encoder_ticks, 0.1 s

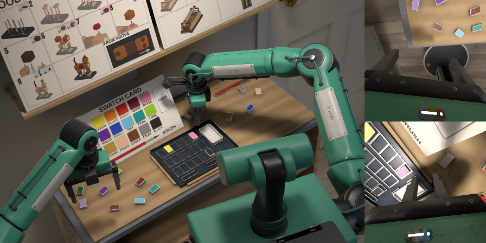R joints 114 12 -120 74 -57 71 152, 676 -32 53, 0 7 -100, 98 -19 -1, 32. L joints 107 72 -77 126 113 -110 59, 402 341 167, 0 0 -100, 0 -100 0, 110. Torso joints 439. Base. Camera -605 333 1331, 70 -17 -70, -32 -95 -8
3347,2188,679,2895,1397,2861,3777,32,3267,2871,1171,3486,3329,799,2716,110,439,0,0,2048

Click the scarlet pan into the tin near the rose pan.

3315,2166,675,2779,1406,2879,3775,32,3267,2872,1171,3486,3329,799,2716,110,439,0,0,2048
